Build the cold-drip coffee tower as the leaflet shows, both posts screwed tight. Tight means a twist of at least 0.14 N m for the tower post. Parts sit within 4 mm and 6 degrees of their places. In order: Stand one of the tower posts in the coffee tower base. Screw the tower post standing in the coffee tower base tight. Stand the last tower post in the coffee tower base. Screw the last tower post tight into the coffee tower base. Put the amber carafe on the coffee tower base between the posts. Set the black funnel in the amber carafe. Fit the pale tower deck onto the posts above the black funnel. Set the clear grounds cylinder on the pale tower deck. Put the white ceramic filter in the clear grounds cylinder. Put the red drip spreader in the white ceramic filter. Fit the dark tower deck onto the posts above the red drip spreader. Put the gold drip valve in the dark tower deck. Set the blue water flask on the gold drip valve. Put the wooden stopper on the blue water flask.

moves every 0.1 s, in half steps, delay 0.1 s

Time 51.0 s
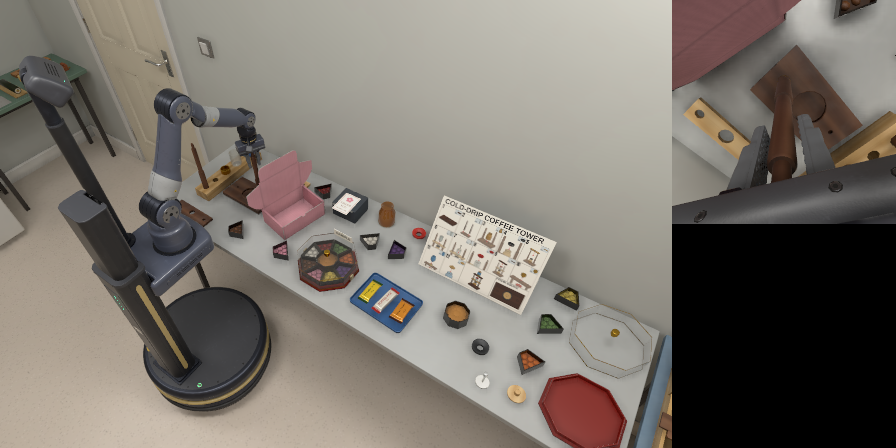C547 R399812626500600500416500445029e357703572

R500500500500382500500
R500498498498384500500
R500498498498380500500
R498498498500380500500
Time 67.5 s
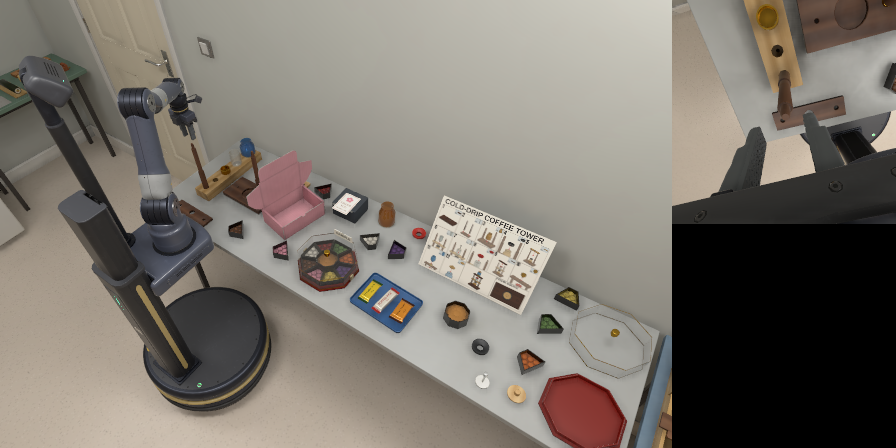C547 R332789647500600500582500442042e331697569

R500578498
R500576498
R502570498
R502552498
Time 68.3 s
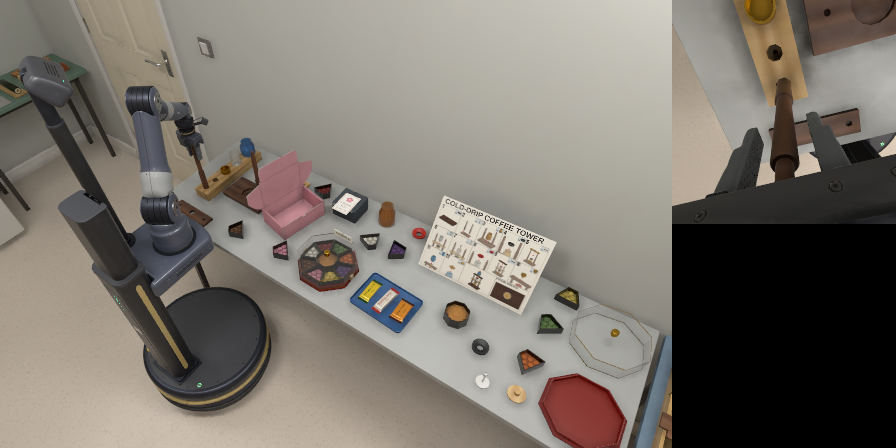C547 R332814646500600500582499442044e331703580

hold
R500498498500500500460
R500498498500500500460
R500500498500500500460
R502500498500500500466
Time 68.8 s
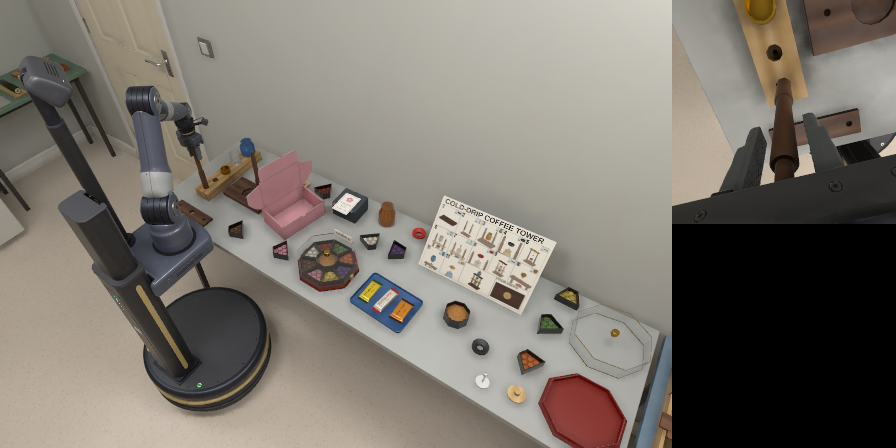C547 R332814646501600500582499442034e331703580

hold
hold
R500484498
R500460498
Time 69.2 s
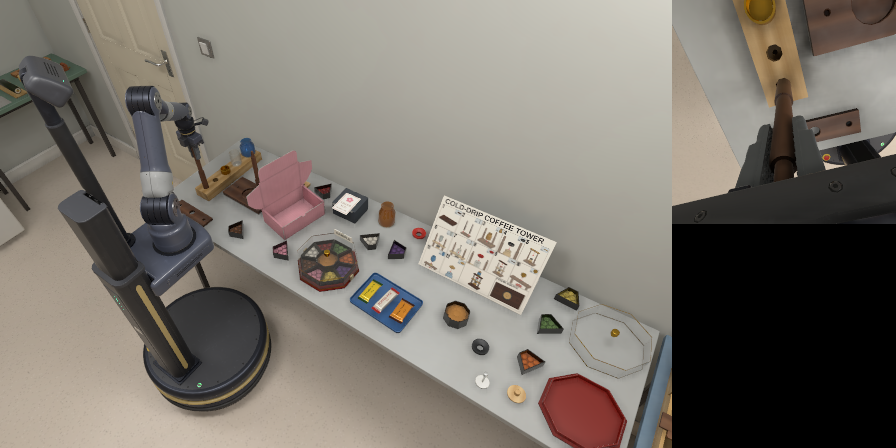C547 R332815646500600500582499442019e331703580

R500434498
R500414498
R503404496
R508402500
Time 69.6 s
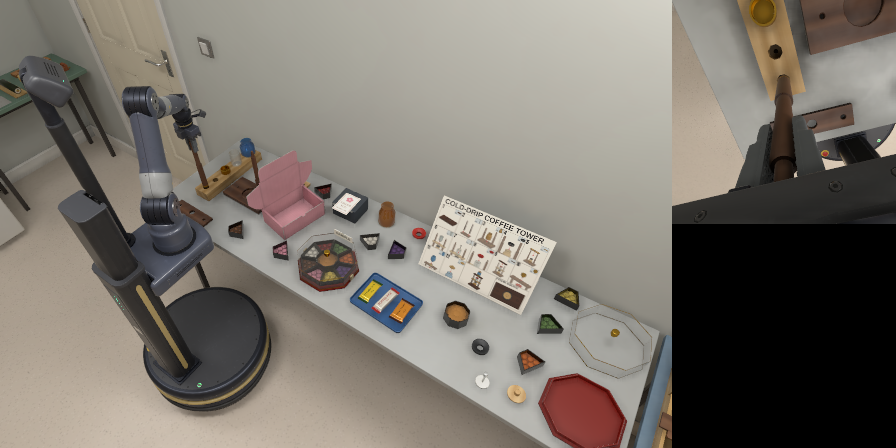C547 R332802646501600500582499442019e331699574

R520416500500496500500
R536432501500494500500
R556452503500492500500
R576472507500488500500
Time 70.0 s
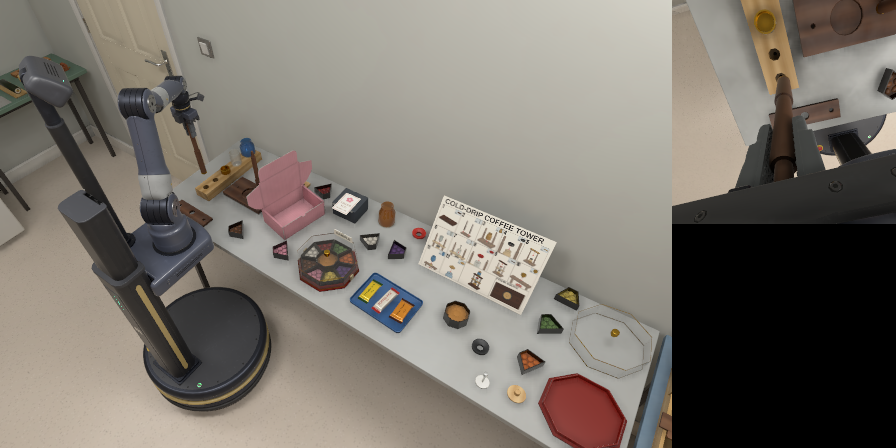C547 R336784647501600500583499444019e332697567

R590488507500484500500
R593500506500484500500
R588512507500486498500
R574528506500488498500
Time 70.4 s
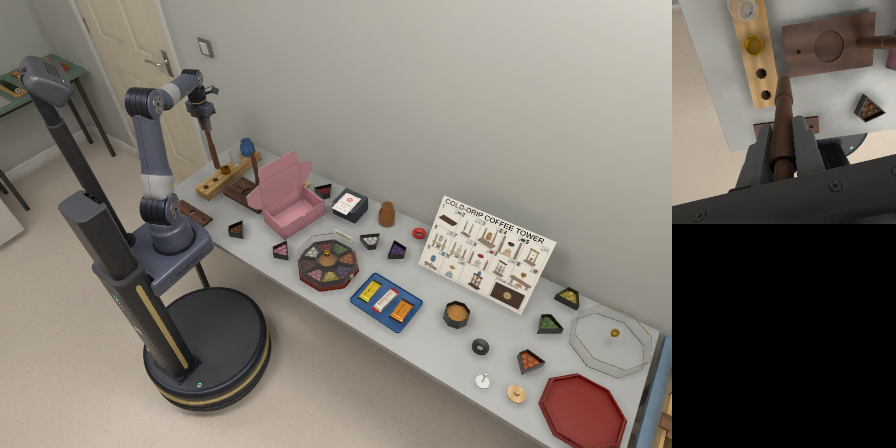C547 R354780649500600500588500453019e337698569

R553546502500490498500
R533564500500494500500
R518574500
R508570500
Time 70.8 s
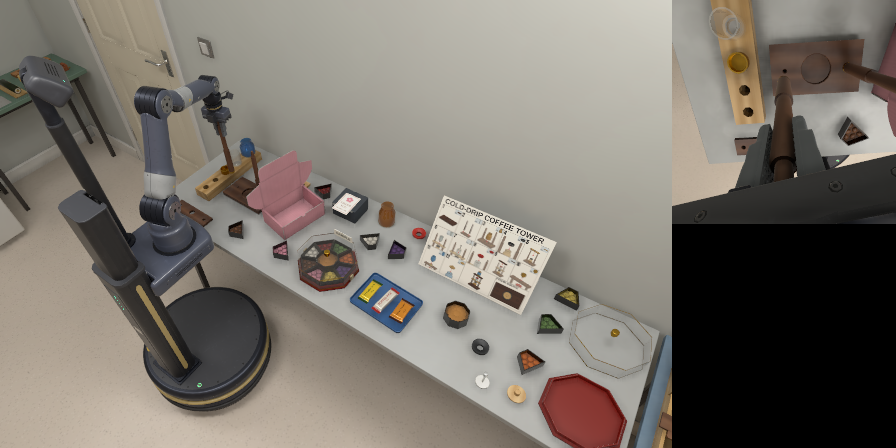C547 R366790650500600500592499460019e342701575

R500558498
R498538498
R498522498
hold
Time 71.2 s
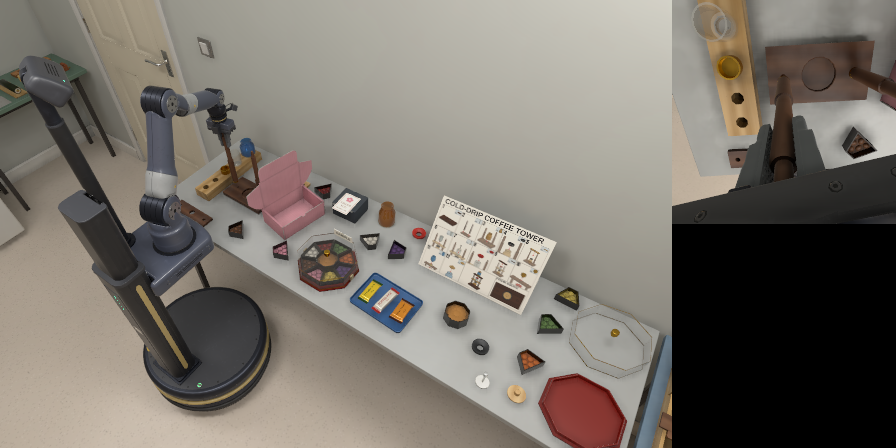C547 R367803650500600500592499460019e344703580

hold
R500498498
hold
R500506498
R502520498
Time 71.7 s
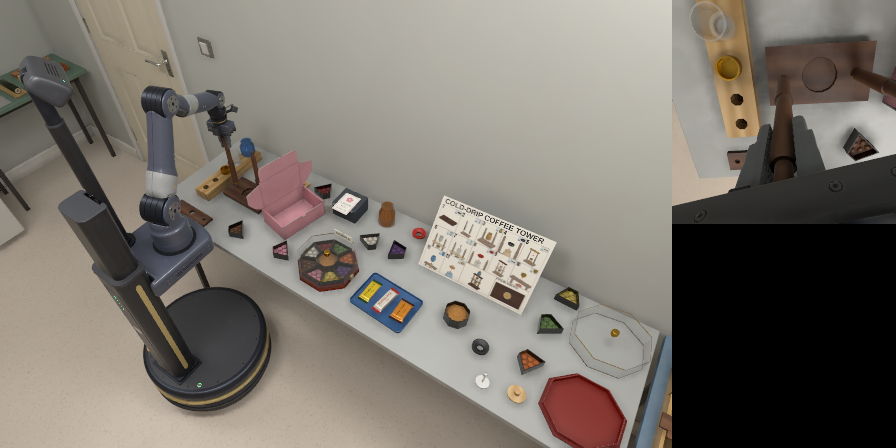C547 R367805650500600500592499460019e344704580

R502526500
R500522500
R500516498
R501514496
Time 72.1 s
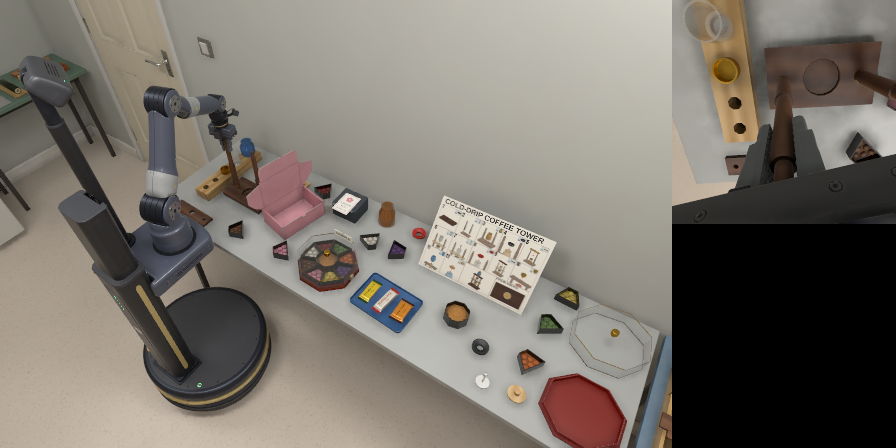C547 R367810650500600500592499460019e345705582

R500508498
R500504498
hold
hold
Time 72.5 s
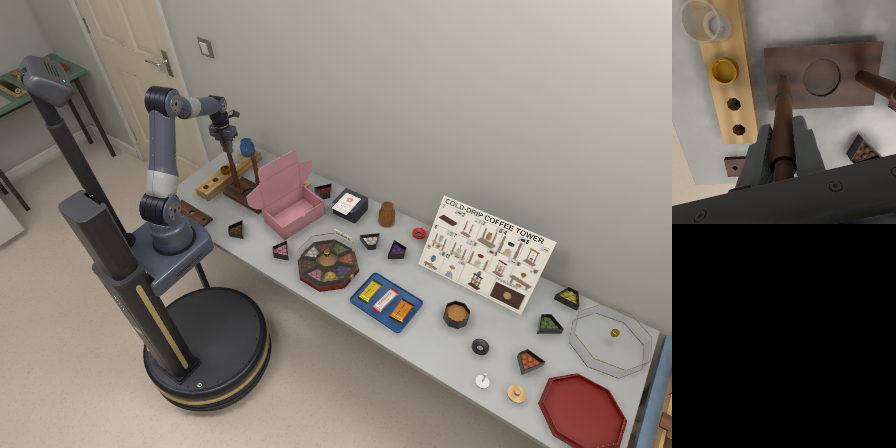C547 R368811650500600499592500460019e346706583

R498504498502544498500
R498504498502588498500
R498504498502608498500
R499504496502610498500
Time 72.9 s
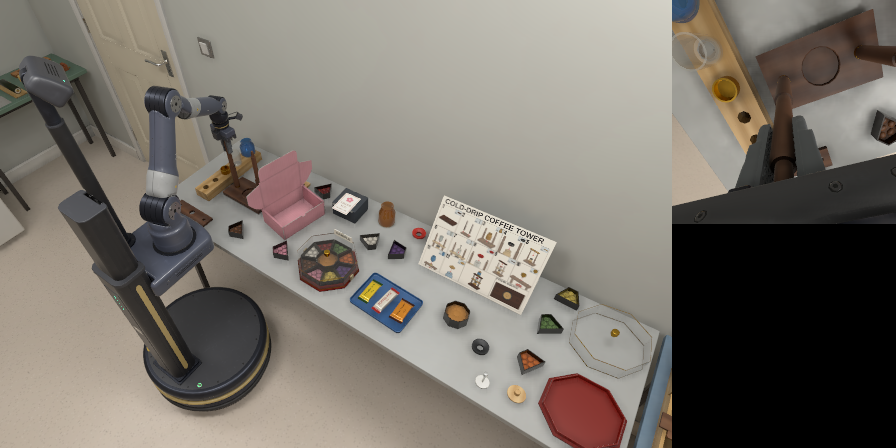C547 R368811650500600500568500426019e345706583

R499504496502608498500
R499504496500610500500
R499502496500610500500
R499502496500608500500
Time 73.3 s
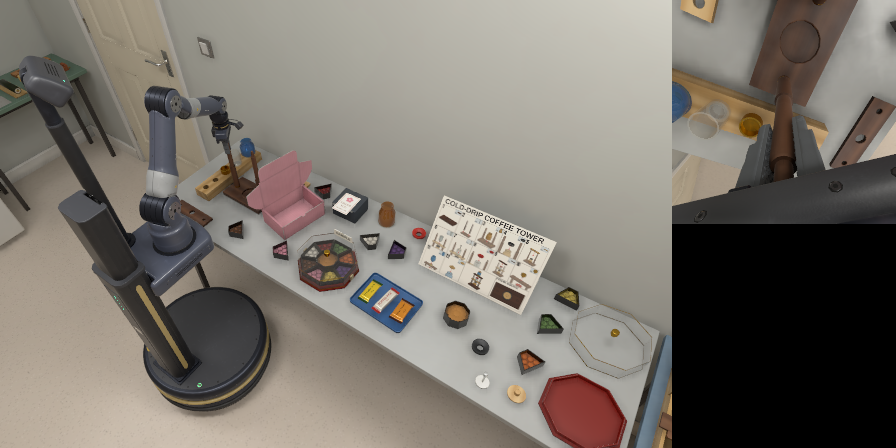C547 R368811650500600500493500400019e345706583

R499502496500608500500
R499502496500612498500
R499502496502610498500
R499502496502608498500
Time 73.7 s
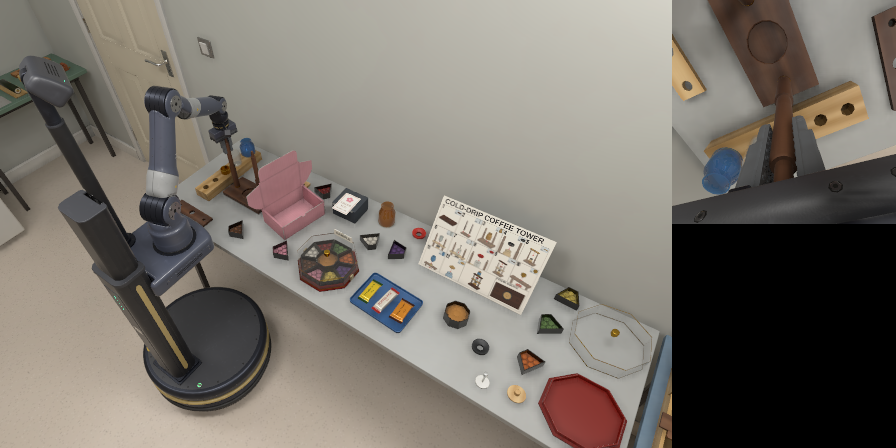C547 R368811650500600500423500436019e345706583

R499502496500610500500
R499502496500602500500
R499502496500566498500
hold
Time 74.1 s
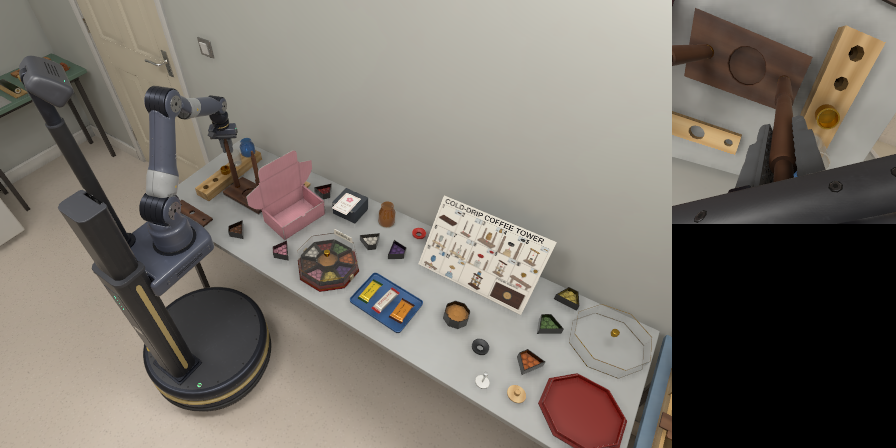C547 R368811650500600500400500505019e346706583

hold
hold
R499502496500502498510
hold
hold
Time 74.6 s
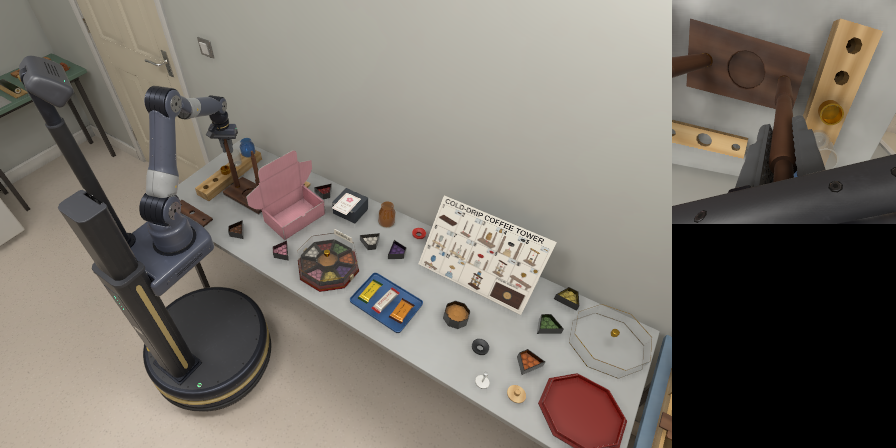C547 R368811650500600500400500509020e346706583

hold
R500498498500472500500
R500498498500426500500
R500500498500392500500
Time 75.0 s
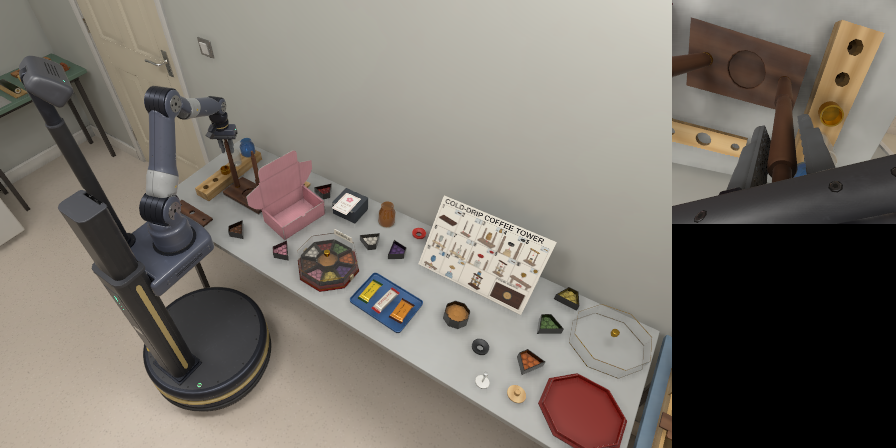C547 R367811650501600500400501502029e345706583

R500500498500382500500
R500498498500380500500
R500498498500382500500
R500498498498382500500
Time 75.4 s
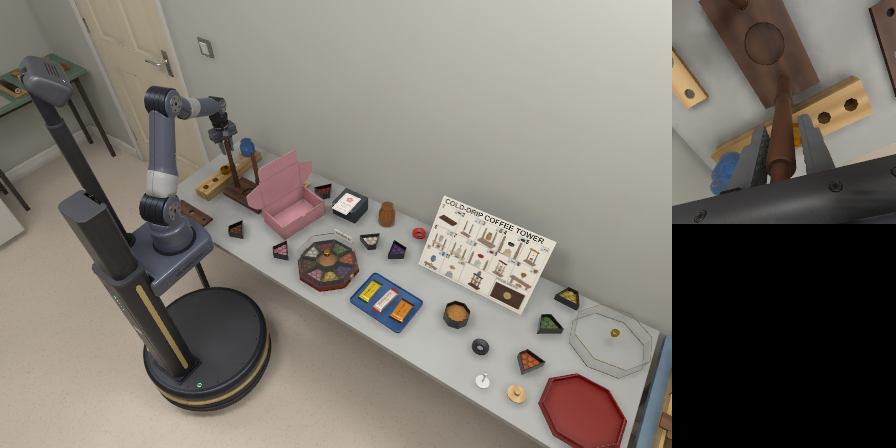C547 R367812650501600500432501427029e345705583

R500500498498382500500
R500500498500382500500
R500498498500380500500
R500498498500380500500
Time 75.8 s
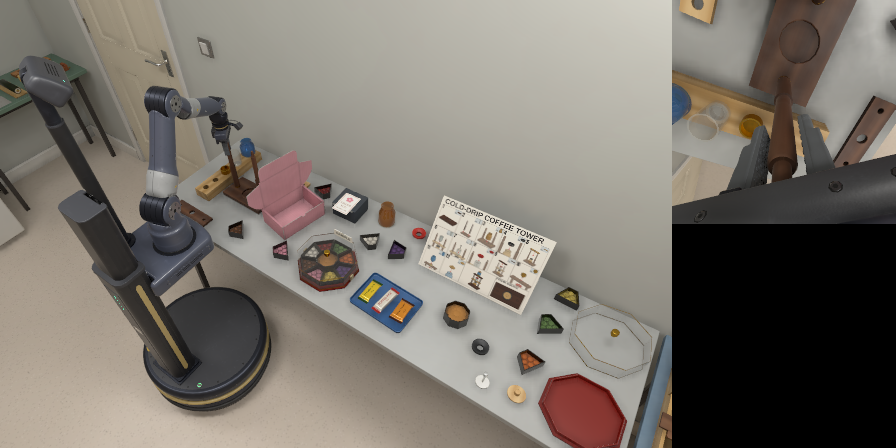C547 R367812650501600500513500401029e345706583

R500498498498380500500
R501500496498380500500
R500500498500380500500
R500498498500378500500
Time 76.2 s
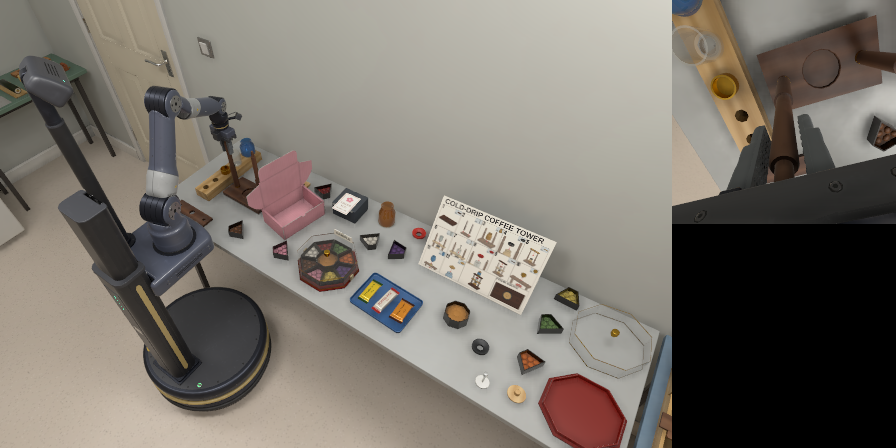C547 R367812650501600500585499447029e345706583

R500498498498382500500
R500498498498380500500
R500500498500378500500
R500498498500380500500
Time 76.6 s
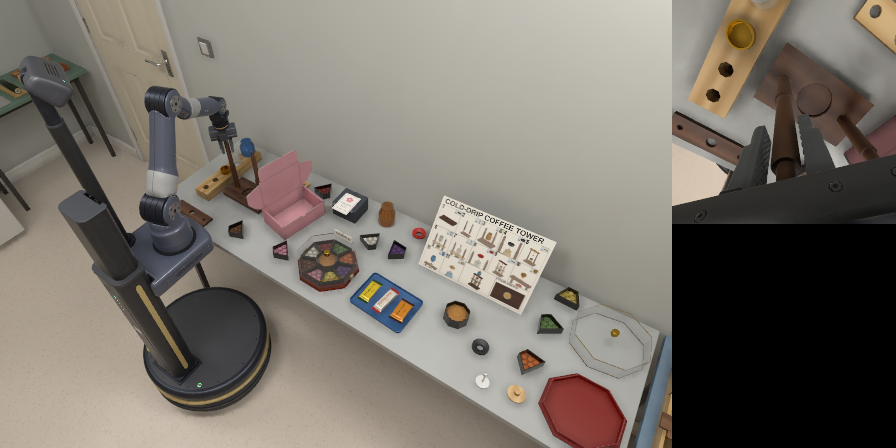C547 R367812650501600499594500533029e345706583

R500498498500382500500
R500498498500378500500
R500500498500378500500
R498498498500382500500
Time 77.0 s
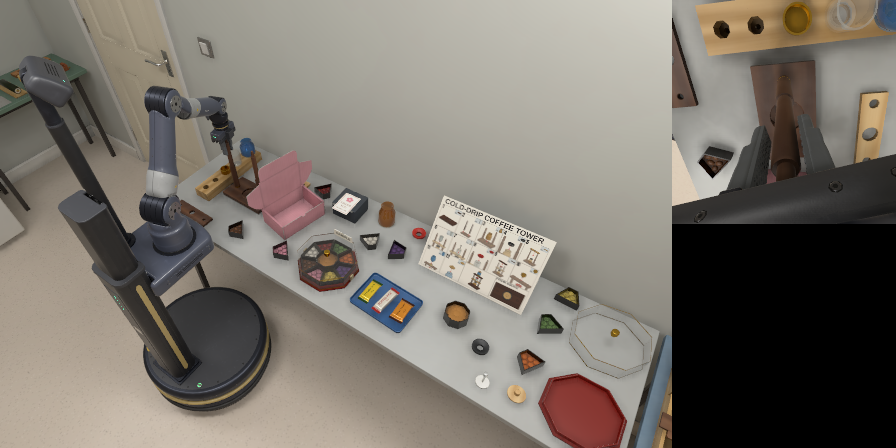C547 R368812650500600500533500594029e345706583

R498498498500380500500
R500498498500380498500
R500500498500380498500
R500500498498408500500
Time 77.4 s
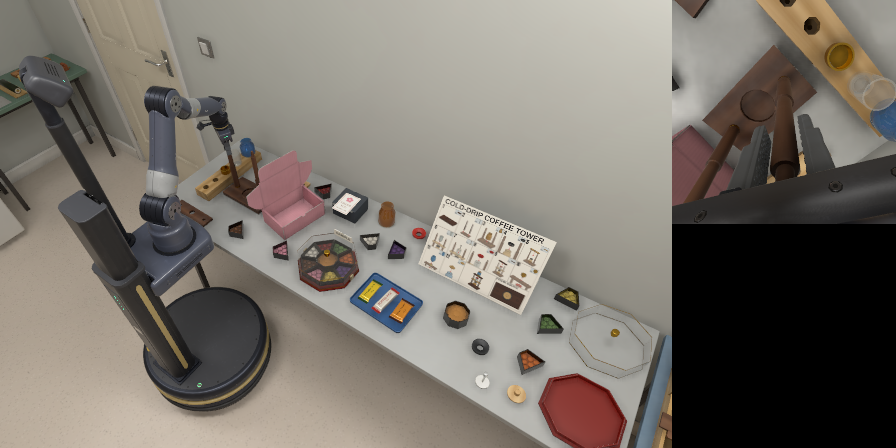C547 R367811650501600500447500585029e345705583

R500498498500456500500
R500498498500488500500
hold
hold
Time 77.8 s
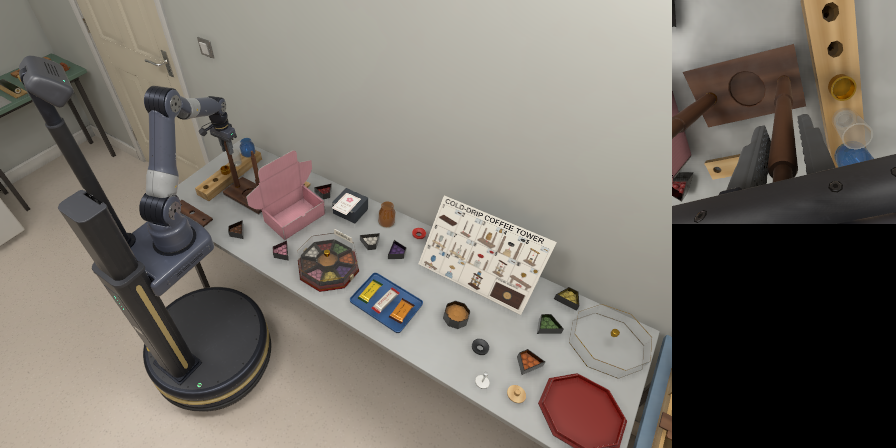C547 R367811650501600500417501556029e345705583

R500500498500500500471
hold
hold
hold
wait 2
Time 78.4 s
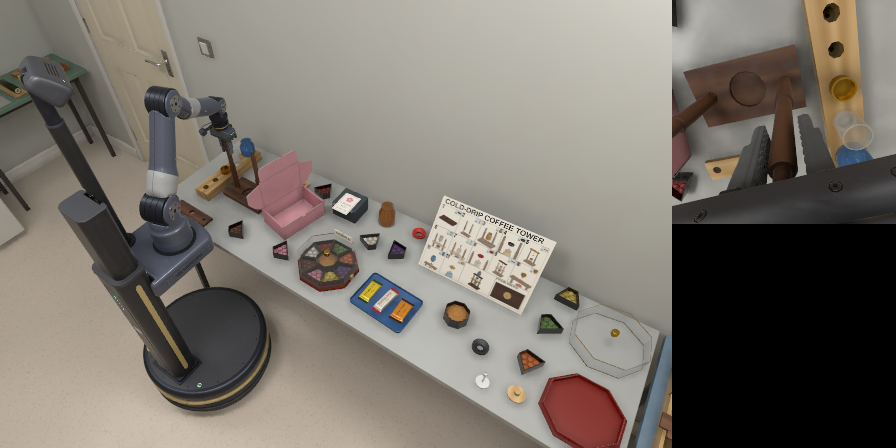C547 R367812650501600500417501555028e345706583

R500498498
hold
R500498498500528500500
R500498498500574500500
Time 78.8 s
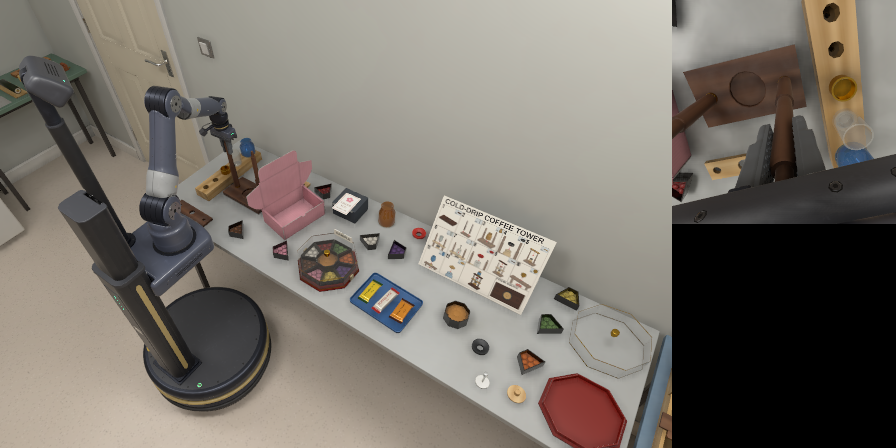C547 R368812650500600500417500556019e345706583

R500498498500608500500
R500498498502616500500
R500498498502618500500
R500498498500620500500
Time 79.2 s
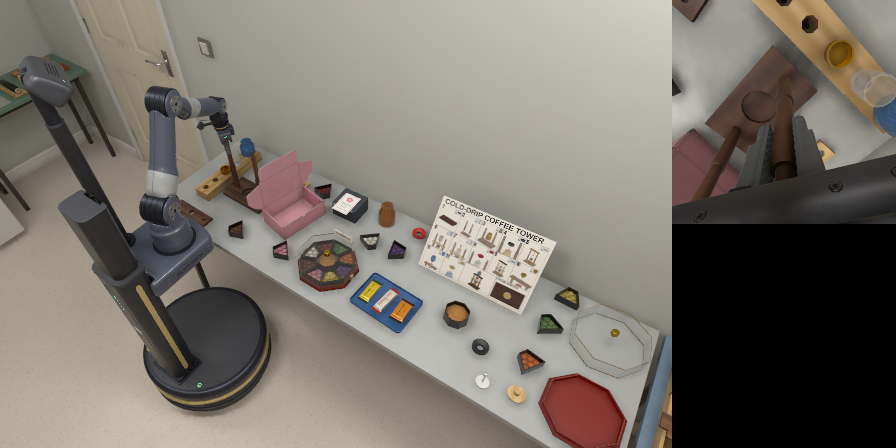C547 R367812650500600500471500596019e345706583

R501498496500620500500
R501498496500620500500
R501498496500618500500
R501498496502618498500
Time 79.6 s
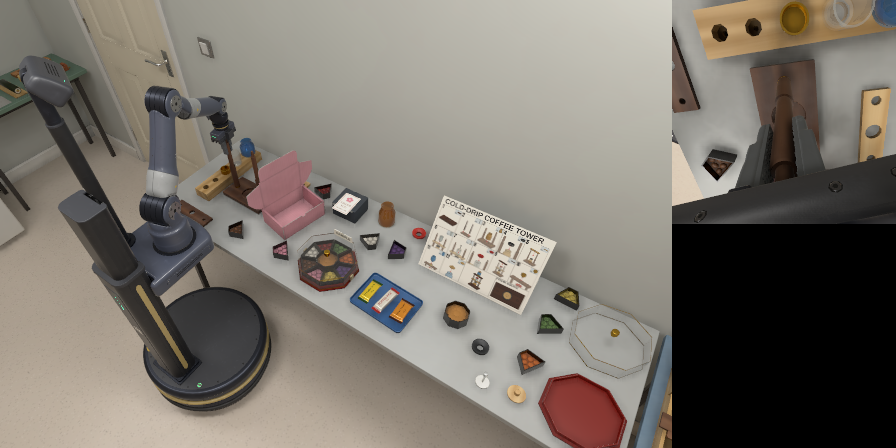C547 R367812651500600500557500582019e345706583

R499498494502620498500
R501498496502620500500
R501498496500620500500
R501498496500618500500
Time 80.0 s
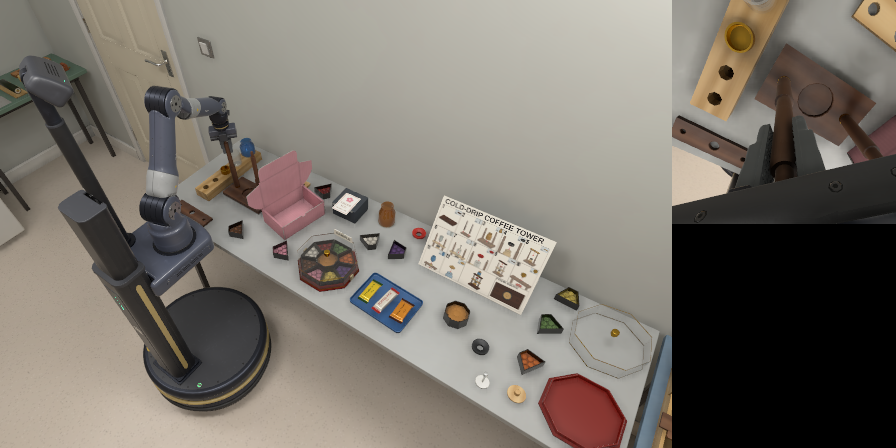C547 R367812650500600500600500508019e345706583

R499498494502618498500
R499498496500620498500
R499498496500620500500
R499498496500620500500
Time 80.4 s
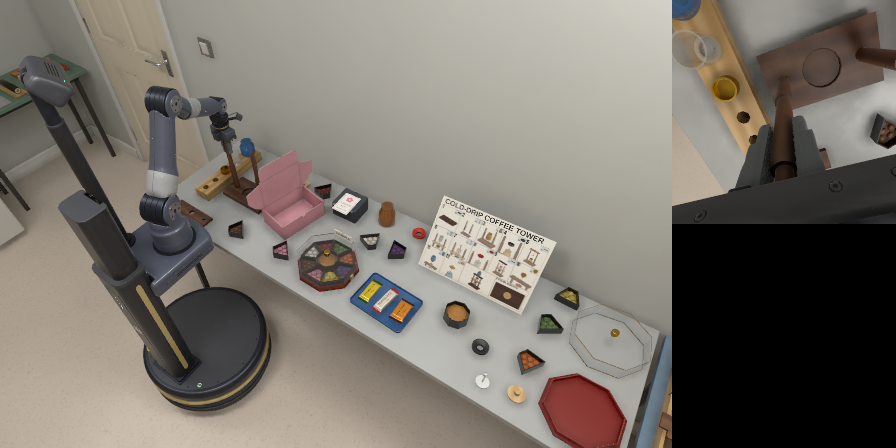C547 R368812650500600500569500428019e346706583

R497498495500620498500
R496498497500618498500
R498498498500618498500
R498498498500618498500
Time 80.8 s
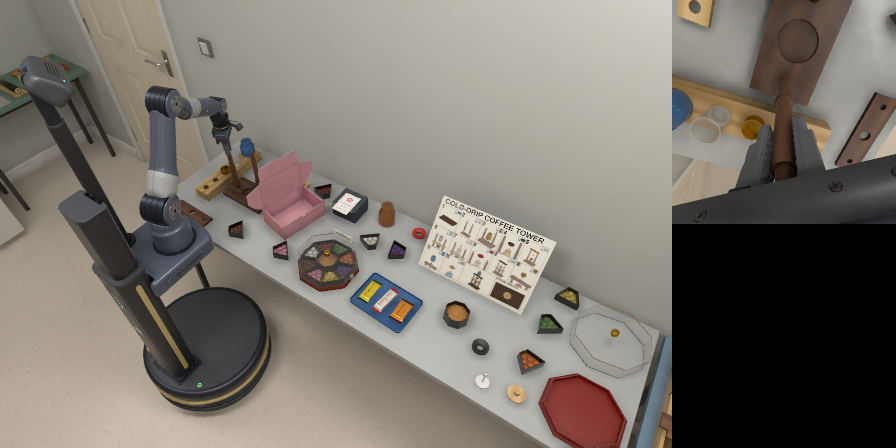C547 R368812650500600500487500401019e346706583

R496498497500620498500
R496498497500620498500
R496498497500618498500
R498498498500618498500
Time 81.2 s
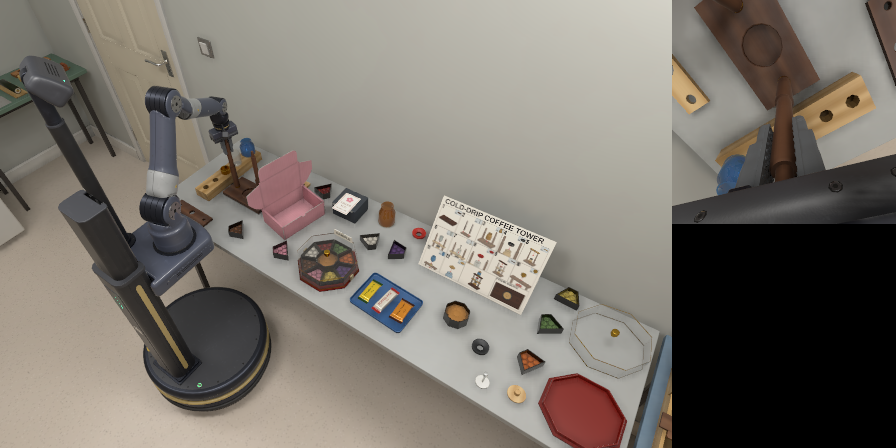C547 R368812650500600500415500448019e346706583

R498498498500592498500
R498498498500544498500
R498498498500512498500
hold
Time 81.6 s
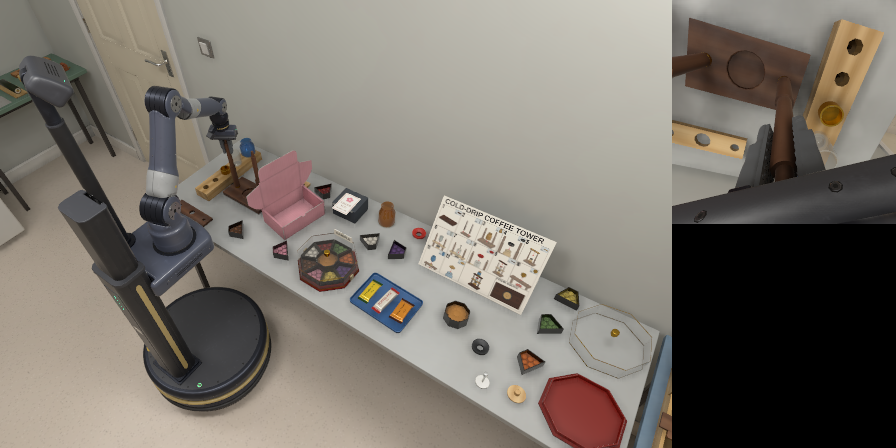C547 R368812650500600500400500509019e346706583

hold
R498498498500498498510
hold
hold
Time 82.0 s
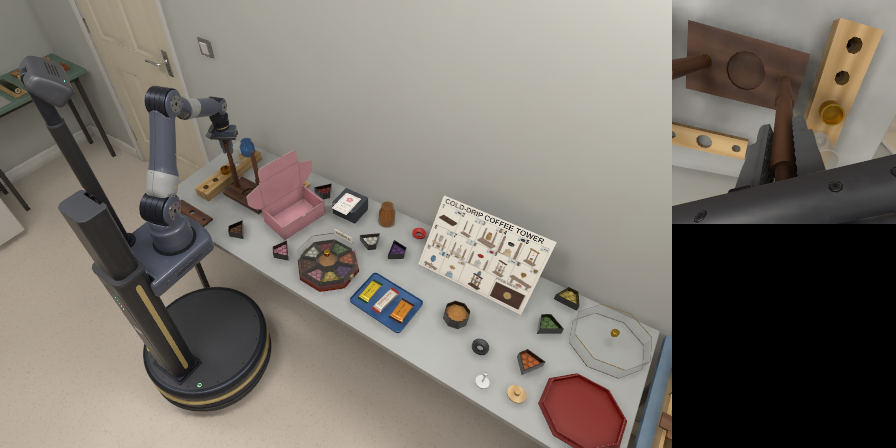C547 R368812650500600500401500510022e346706583

hold
R502498498500474500500
R500498498500426500500
R500500498498392500500
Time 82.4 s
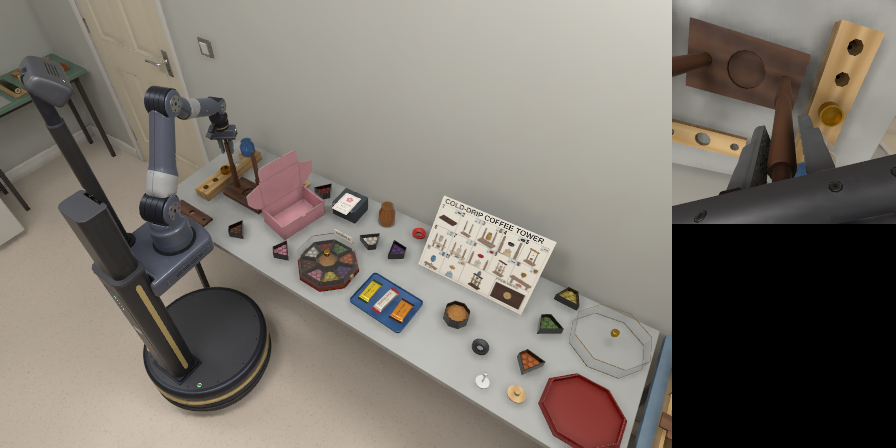C547 R367812650501600500400501503029e345705583

R500500498498384500500
R500498498500380500500
R500498498500380500500
R500498498500380500500
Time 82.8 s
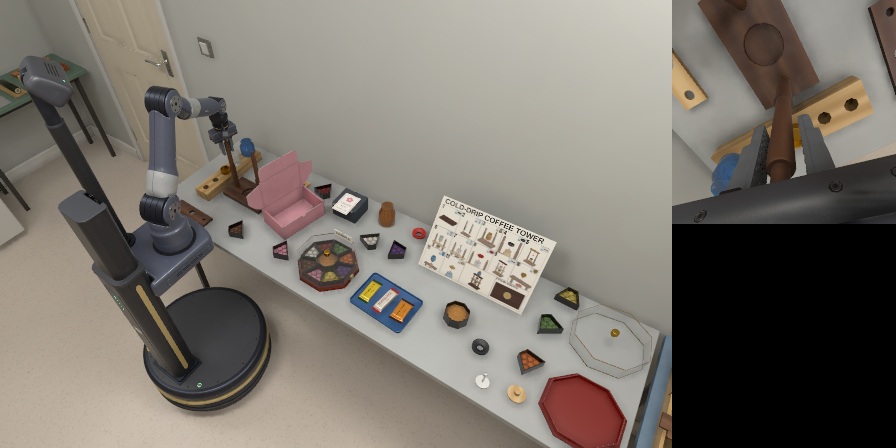C547 R367812650501600500431500427029e345706583

R500500498498380500500
R500498498498382500500
R500498498500382500500
R500498498500382500500
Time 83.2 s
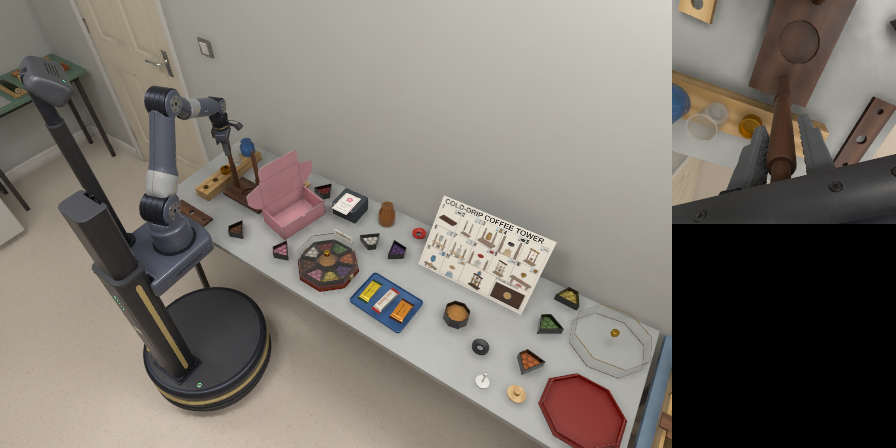C547 R367812650501600500514500401029e345706583

R500500498498380500500
R500500498498380500500
R500498498500382500500
R500498498500382500500
